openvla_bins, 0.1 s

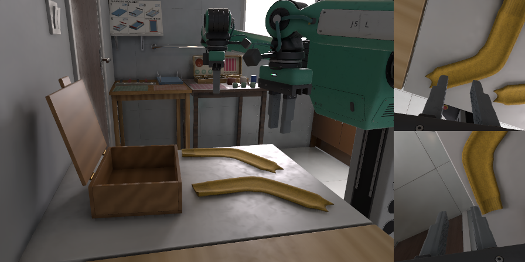R 65 -139 949, 0 95 31, -10 31 -95, 30. L 175 -13 615, 0 95 30, -38 -28 88, 30. Base. Camera 361, 1 -95 -30

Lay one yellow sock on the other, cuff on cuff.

121 133 125 128 149 134 69 131 128 141 128 124 127 70 128 128 128
